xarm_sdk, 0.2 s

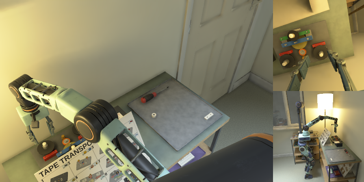R 684 138 174, 1 0 -100, 3 100 0, 60. Base. Camera -61 260 1056, 55 -47 -70, -65 -76 0
arm.set_servo_cartesian([684.2, 138.2, 173.7, -180.0, 0.6, 178.5])
arm.set_gripper_position(369)
base.move(0.0, 0.0, 0.0)

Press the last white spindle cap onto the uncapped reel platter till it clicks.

arm.set_servo_cartesian([656.4, 132.2, 200.6, -180.0, 0.5, 178.4])
arm.set_gripper_position(380)
base.move(0.0, -0.2, 0.0)
